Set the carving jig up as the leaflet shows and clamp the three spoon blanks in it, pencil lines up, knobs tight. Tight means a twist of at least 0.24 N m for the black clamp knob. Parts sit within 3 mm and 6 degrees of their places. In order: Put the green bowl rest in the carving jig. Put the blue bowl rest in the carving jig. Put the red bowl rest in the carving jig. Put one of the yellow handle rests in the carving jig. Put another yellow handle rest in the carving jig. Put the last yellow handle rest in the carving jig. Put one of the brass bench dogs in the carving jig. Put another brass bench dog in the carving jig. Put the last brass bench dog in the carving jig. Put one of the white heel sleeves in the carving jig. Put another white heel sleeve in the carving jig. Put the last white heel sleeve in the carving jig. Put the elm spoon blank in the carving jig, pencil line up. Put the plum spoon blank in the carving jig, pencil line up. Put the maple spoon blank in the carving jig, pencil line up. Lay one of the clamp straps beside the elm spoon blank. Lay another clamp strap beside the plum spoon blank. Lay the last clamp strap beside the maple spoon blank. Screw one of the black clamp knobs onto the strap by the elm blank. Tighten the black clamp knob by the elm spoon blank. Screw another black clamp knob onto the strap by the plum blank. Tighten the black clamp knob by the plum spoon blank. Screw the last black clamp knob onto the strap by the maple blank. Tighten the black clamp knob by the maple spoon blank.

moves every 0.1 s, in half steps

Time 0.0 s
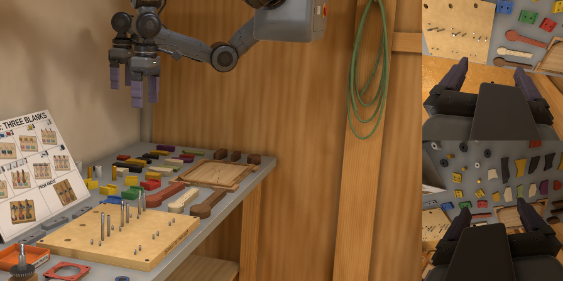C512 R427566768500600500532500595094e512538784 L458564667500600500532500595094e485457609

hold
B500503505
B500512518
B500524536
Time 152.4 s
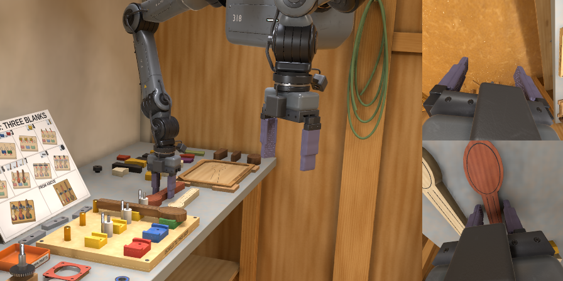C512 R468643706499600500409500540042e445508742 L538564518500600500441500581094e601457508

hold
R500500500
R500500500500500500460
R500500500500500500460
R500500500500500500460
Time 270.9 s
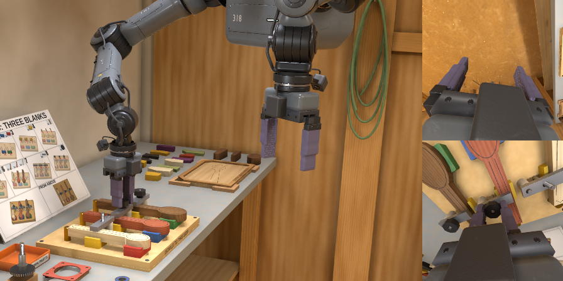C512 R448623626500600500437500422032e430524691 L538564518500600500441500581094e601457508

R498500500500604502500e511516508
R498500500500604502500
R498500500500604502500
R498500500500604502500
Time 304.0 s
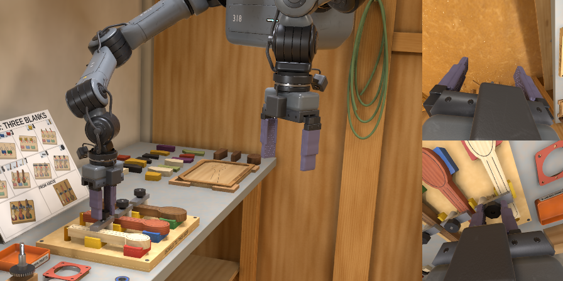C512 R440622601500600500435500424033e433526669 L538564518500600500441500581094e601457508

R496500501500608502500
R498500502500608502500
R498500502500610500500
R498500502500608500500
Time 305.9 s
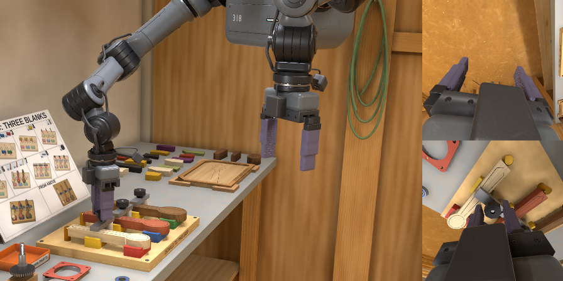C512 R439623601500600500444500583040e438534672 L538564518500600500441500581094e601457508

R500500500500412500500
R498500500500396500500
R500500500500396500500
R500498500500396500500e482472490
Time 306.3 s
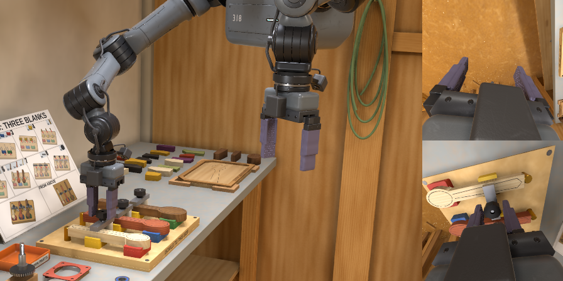C512 R439623601500600500403500525040e435530671 L538564518500600500441500581094e601457508

R500500500500396500500
R498500500500396500500
R502500502500396500500
R500498500500396500500
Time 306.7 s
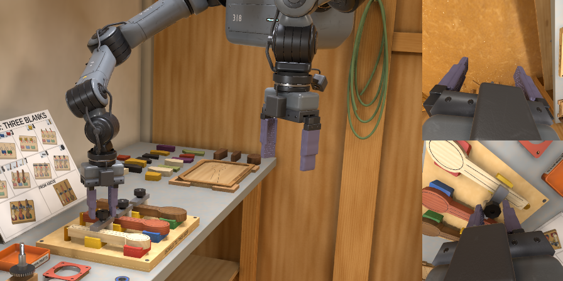C512 R439623601500600500414500448040e432525668 L538564518500600500441500581094e601457508

R500500500500396500500
R500500498500396500500e485468485
R500500500500396500500
R498498500500396500500
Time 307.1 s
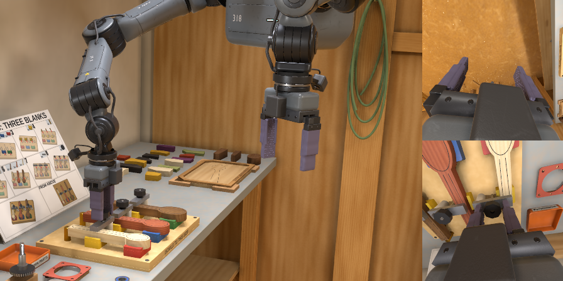C512 R439623601500600500477500403040e429519665 L538564518500600500441500581094e601457508

R502500500500396500500
R500500500500396500500
R500500500500396500500
R500500500500396500500
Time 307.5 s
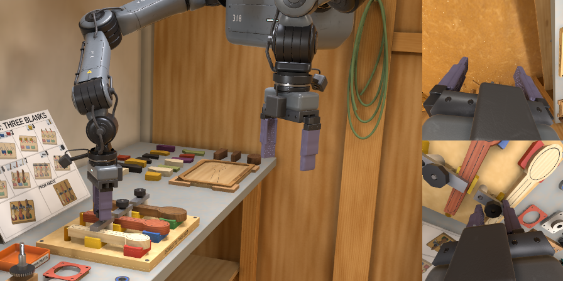C512 R439623601500600500553500415040e427513662 L538564518500600500441500581094e601457508

R500500500500396500500e494468478
R500498500500396500500
R500498500500396500500
R500500500500396500500
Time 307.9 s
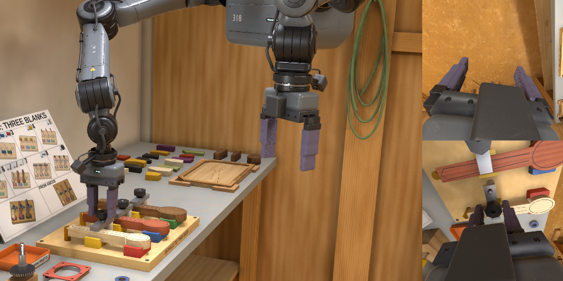C512 R439623601500600500598500479040e426506657 L538564518500600500441500581094e601457508

R500500500500396500500
R500500500500396500500e499480485
R500500500500396500500e500500498
R500500500500396500500e500500498
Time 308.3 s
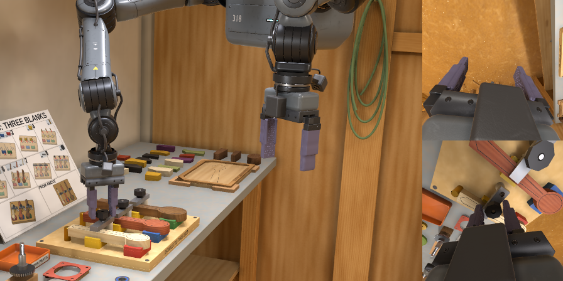C512 R439623601499600500584501555040e426503654 L538564518500600500441500581094e601457508

R500500500500398500500e501498496
R500498498500396500500
R500500500500404500500
R498500500500440500500
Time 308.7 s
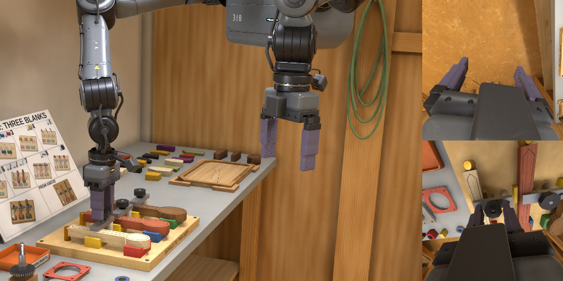C512 R439623601500600499522501598040e426500652 L538564518500600500441500581094e601457508

hold
hold
R502500500502500500460
hold
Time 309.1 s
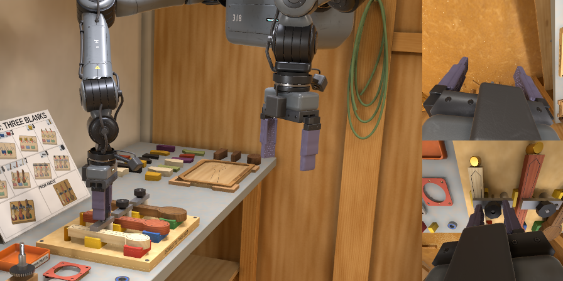C512 R439623601499600500513500599040e426499651 L538564518500600500441500581094e601457508

R500500500500500500500
hold
hold
hold
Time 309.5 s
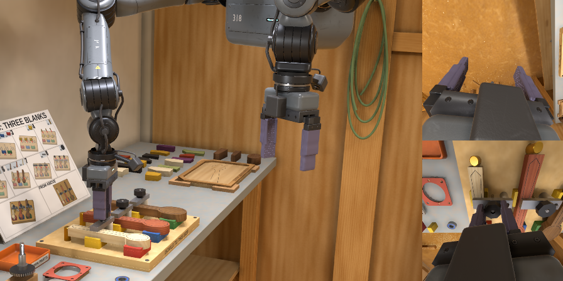C512 R439623601499600500513500599033e426499651 L538564518500600500441500581094e601457508

hold
hold
R500500500500544500500
R500500500500588500500
R500500500498604500500
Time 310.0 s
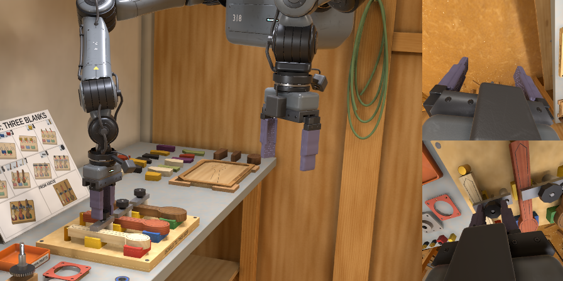C512 R439623601500600500553500585033e426502653 L538564518500600500441500581094e601457508

R500500500498604500500
R500500500500604500500
R498500498500604500500
R498500498500604500500
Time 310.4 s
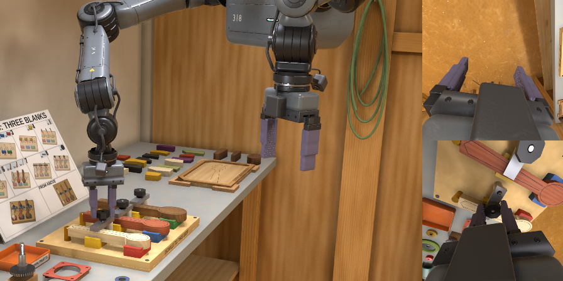C512 R439623601500600500598500522033e426509659 L538564518500600500441500581094e601457508

R498500498500604500500
R498500498498604502500
R498500498500604502500
R498500498500604500500
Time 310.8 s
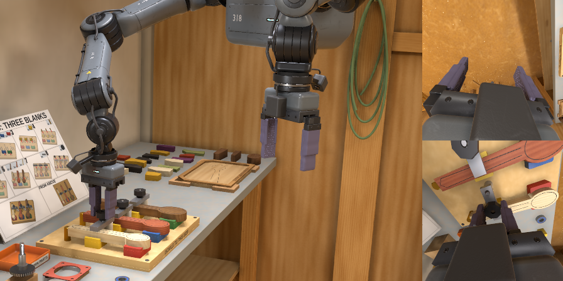C512 R440623601500600500584500446033e428516663 L538564518500600500441500581094e601457508

R498500498500604500500
R498500500500604502500
R496500499500604502500
R496500499500604500500
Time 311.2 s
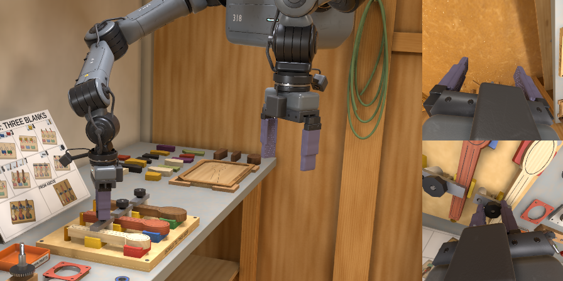C512 R440623601500600500520500402033e430522667 L538564518500600500441500581094e601457508

R496500499500604500500e508520510
R496500499500604502500
R496500499500604502500
R496500499500604500500
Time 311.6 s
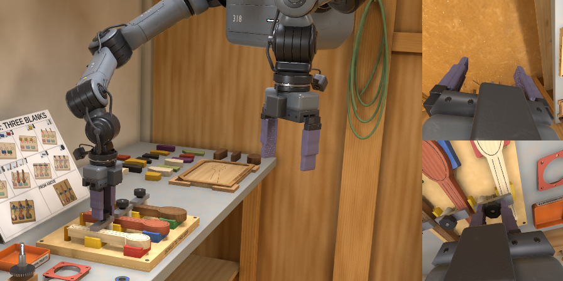C512 R440623601500600500444500417033e433527669 L538564518500600500441500581094e601457508

R498500500500604500500
R498500502500604502500
R498500502500604500500
R498500502500604500500
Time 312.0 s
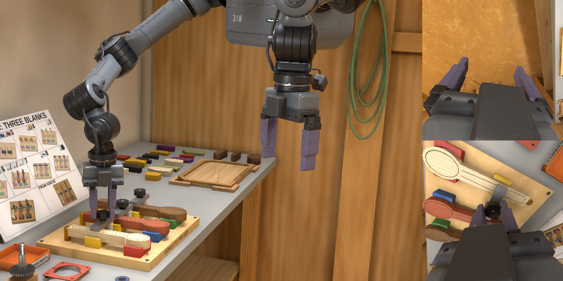C512 R439623601500600500402500481033e436532671 L538564518500600500441500581094e601457508

R498500502500604502500
R498500502500604500500e507508503
R498500502500604500500e502500500
R500500502500604500500e498496500
